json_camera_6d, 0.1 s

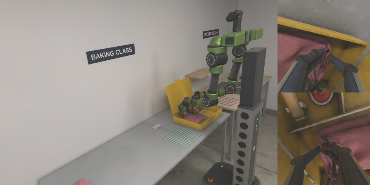R 595 227 2169, -5 95 30, 53 28 -80, 0, tips 0 -12 146, 12 5 147, -12 3 147. L 492 272 2080, 14 88 46, -80 -17 58, 1, tips 0 14 145, 12 -5 146, -12 -4 147. Base. Camera 1040, -10 -94 -32
{"right": {"position": [0.595, 0.227, 2.169], "rotation": [0.846, -0.115, 0.520, 0.530, 0.281, -0.800], "gripper": 0.000, "thumb": [0.000, -0.012, 0.146], "index": [0.012, 0.005, 0.147], "middle": [-0.012, 0.003, 0.147]}, "left": {"position": [0.492, 0.272, 2.080], "rotation": [-0.588, 0.444, -0.676, -0.797, -0.174, 0.579], "gripper": 0.001, "thumb": [0.000, 0.014, 0.145], "index": [0.012, -0.005, 0.146], "middle": [-0.012, -0.004, 0.147]}, "base": [0.000, 0.000, 0.000]}

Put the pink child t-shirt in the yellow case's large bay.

{"right": {"position": [0.592, 0.240, 2.178], "rotation": [0.847, -0.115, 0.520, 0.529, 0.293, -0.797], "gripper": 0.000, "thumb": [0.000, 0.013, 0.132], "index": [0.012, -0.014, 0.137], "middle": [-0.012, -0.015, 0.137]}, "left": {"position": [0.489, 0.284, 2.089], "rotation": [-0.588, 0.448, -0.673, -0.798, -0.184, 0.574], "gripper": 0.000, "thumb": [0.000, -0.011, 0.132], "index": [0.012, 0.013, 0.136], "middle": [-0.012, 0.015, 0.137]}, "base": [0.000, 0.000, 0.000]}
